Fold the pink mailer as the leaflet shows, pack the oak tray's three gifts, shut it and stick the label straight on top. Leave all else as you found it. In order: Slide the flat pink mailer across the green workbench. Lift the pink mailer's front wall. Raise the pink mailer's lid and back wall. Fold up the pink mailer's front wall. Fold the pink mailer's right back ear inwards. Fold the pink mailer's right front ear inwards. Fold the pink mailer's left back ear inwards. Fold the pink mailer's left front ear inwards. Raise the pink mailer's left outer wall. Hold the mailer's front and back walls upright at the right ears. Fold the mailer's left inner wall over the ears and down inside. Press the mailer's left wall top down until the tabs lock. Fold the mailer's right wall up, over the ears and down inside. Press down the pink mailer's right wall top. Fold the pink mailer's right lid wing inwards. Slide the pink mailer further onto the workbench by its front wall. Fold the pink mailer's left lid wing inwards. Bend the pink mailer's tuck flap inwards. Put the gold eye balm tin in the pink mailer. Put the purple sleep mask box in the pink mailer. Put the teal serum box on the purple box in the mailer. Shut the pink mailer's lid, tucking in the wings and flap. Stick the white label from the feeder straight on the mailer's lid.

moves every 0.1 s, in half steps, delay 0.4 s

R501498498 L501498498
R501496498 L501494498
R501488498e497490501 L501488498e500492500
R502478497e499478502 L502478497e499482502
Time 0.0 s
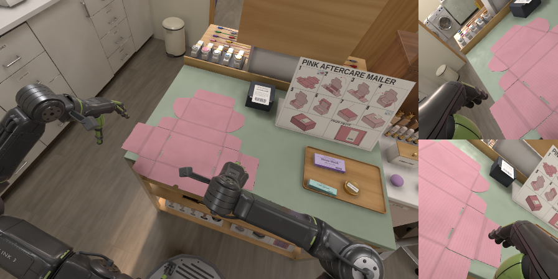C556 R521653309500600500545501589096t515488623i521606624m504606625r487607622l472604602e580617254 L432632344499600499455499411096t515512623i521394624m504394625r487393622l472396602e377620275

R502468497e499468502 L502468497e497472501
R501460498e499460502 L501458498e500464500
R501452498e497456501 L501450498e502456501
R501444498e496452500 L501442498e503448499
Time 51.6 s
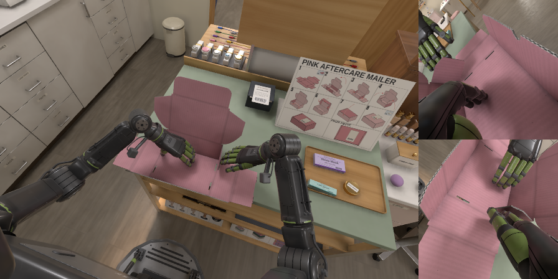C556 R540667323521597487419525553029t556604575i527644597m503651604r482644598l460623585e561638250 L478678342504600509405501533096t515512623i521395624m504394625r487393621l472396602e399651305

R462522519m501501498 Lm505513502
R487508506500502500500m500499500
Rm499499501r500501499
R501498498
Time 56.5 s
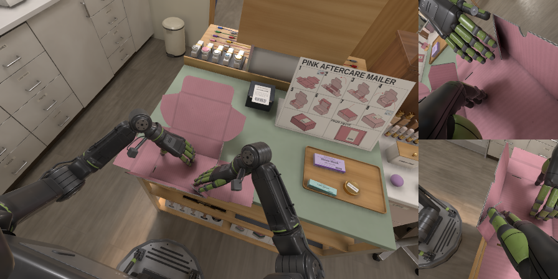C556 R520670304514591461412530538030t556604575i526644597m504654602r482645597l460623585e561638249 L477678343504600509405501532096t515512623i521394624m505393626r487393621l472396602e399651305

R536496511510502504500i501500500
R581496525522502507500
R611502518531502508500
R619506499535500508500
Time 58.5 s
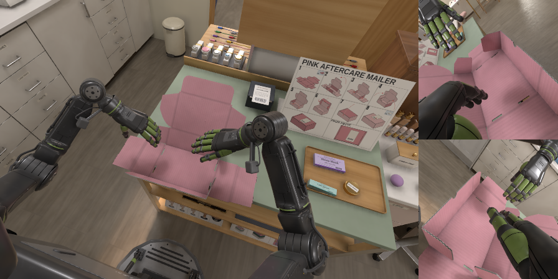C556 R514643329509600503404508527030t556604575i527644596m504653602r482645597l460623585e557629266 L440656352501600500404501527096t515512623i521394624m504394625r487393621l472396602e373639310

L499498497
R504500498
hold
hold
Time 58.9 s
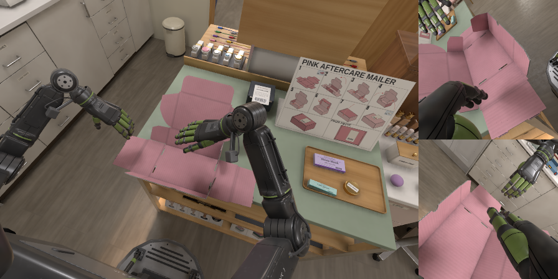C556 R507642333507600505403506525030t556604575i527644596m504653602r482645597l460623585e555629268 L419656357492600502403492525096t515512623i521394624m504394625r487393621l472396602e362633309

R500498496
R502498494 L503496495
hold
hold
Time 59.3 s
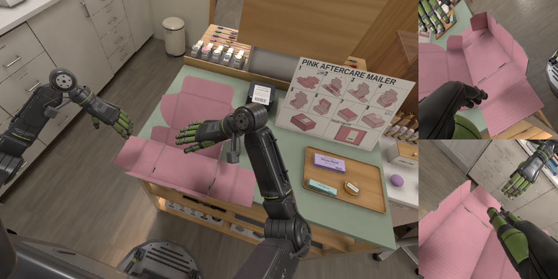C556 R507643333507600505403505526030t556604575i527644596m504653602r482645597l460623585e555629268 L419656357492600502403492525096t515512623i521394624m504394625r487393621l472396602e362633309

hold
Rt501500500i499499501
Rt514488507i498493508m500496504r500499501
Rt522462524i496483517m500484514r502492508l501498502
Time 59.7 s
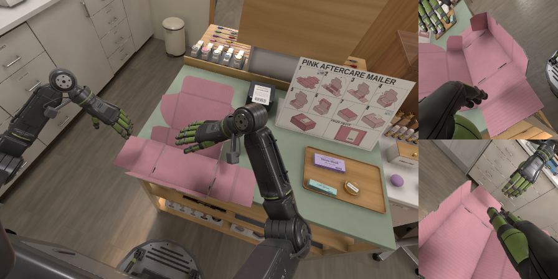C556 R507643332507600505403505526030t556604575i527644596m504653602r482645597l460623585e555629268 L419656357492600502403491525096t515512623i521394624m504394625r487393621l472396602e362633309

Rt508433541i496474521m500473519r503483515l505493508
Rt470414542i496475517m500463517r504478517l509486514
Rt441421525i498479511m500473510r503474515l509486513
Rt450452507m500484503l506492507
Rt473477498m500493501r501487504l503495503
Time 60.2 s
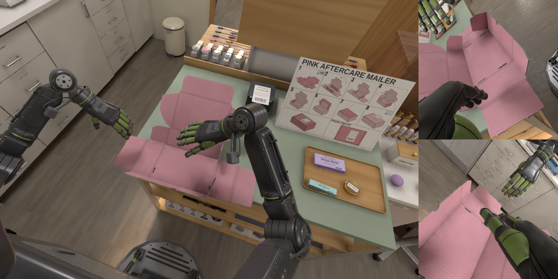C556 R507643332507600505403505526042t575580590i524632609m504642612r483640603l461621587e555629268 L419656357492600502403492525096t515512623i521394624m504394625r487393621l472396602e362633309

Rt491492497l502497502
Rl501499501 Lt501500500l500501501
Lt516493502i501493497m500497500
Rt499500500 Lt547463498i502483492m500488498r499493498l499499500
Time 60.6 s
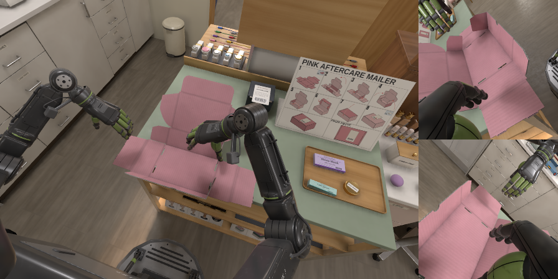C556 R507643332507600505403505526096t521493625i521607624m504609625r487611621l471607600e555629268 L419656357492600502403492525096t515512623i521394624m504394625r487393621l472396602e362633309

Lt558432481i504471481m500467489r498481492l497496498
Lt537413460i504474480m500466486r497474487l493489492
Lt496420455i503483485m500473484r496473481l490482484
Li502491491m500485487l492488488
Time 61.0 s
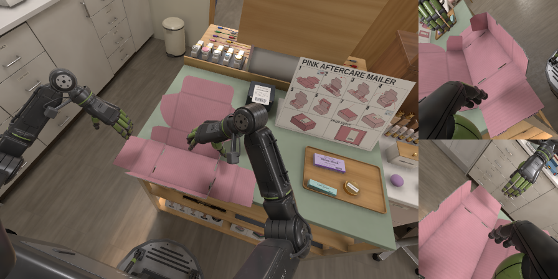C556 R507643332507600505403505526096t516488623i521606624m504607625r487607621l472604602e555629268 L419656357492600502403492525096t526508624i521390622m504391625r487393621l472396603e362633309

Lt481477485i501494494r498490490l496494493
Lt491493496i501497497m500496495l498498497
Lt495497499i501495494l499498497
R501500498t500508502i500494502m500495500r500494500l500497502
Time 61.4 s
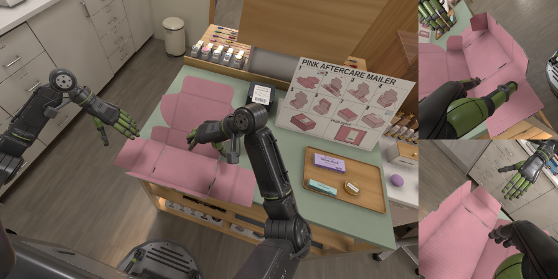C556 R507643332507600505403505526096t515488623i521606624m504607625r487607621l472604602e555629268 L419656357492600502403491525037t571410582i525363605m504352608r483361604l463381591e362633309

R493512500i500491502m500488500r500487500l500491505 Lt498500501
R483526504t500507501i500492501m500488500 Lt499500500i500500499
R480534506m499495500l501496502
R479536508i500497499m499497500l501498501 Li500500499
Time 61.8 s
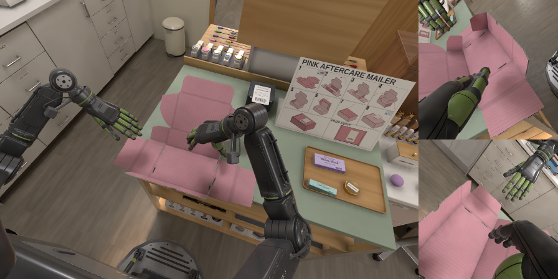C556 R507643332507600505403505526096t515488623i521606624m504607625r487607621l472604602e555629268 L419656357492600502403492525029t557396574i526359600m504347602r482355598l460378586e362633309

R481546507i500497500 Li500496495
R486562503t500501499
R493580500t500501500
R496590500t500508501i500495500m500498500 Li501496495
